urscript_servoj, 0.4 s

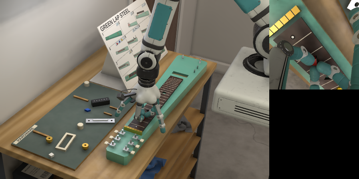R joints -13 39 129 0 11 103, 432 83 50, 2 0 -100, 0 -100 0, 9, tips 0 -13 132, 90 -30 144, 7 10 132, -7 11 133, -91 -29 145. Torso joints 811. Base. Camera -56 1243 976, 35 -77 -54, -90 -44 4
servoj([-0.2186, 0.6759, 2.2551, -0.0001, 0.1854, 1.7921])
rq_move(240)
set_thumb([0.000, -0.013, 0.132])
set_index([0.090, -0.030, 0.144])
set_middle([0.007, 0.010, 0.132])
set_ring([-0.007, 0.011, 0.133])
set_little([-0.091, -0.029, 0.145])
set_torso([0.811])
set_base([0.000, 0.000, 0.0000])

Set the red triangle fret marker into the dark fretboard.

servoj([-0.2186, 0.6816, 2.2528, -0.0011, 0.1828, 1.7931])
rq_move(255)
set_thumb([0.000, -0.011, 0.132])
set_index([0.092, -0.029, 0.144])
set_middle([0.003, 0.008, 0.130])
set_ring([-0.003, 0.008, 0.130])
set_little([-0.092, -0.030, 0.144])
set_base([0.000, 0.000, 0.0001])
